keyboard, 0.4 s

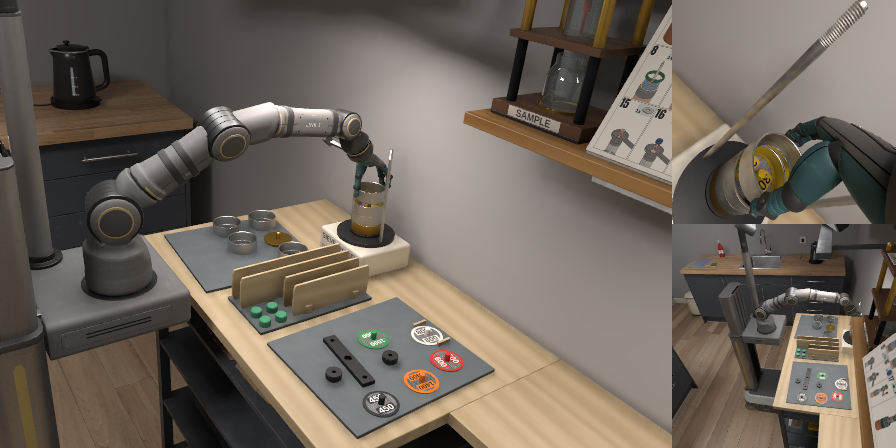R 136 622 1482, 0 100 0, 83 0 56, 70, tips 13 -1 104, 20 83 105, 5 82 105. Base. Camera 1663, 4 44 90, 100 -8 0

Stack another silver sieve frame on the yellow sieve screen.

> f10 x15
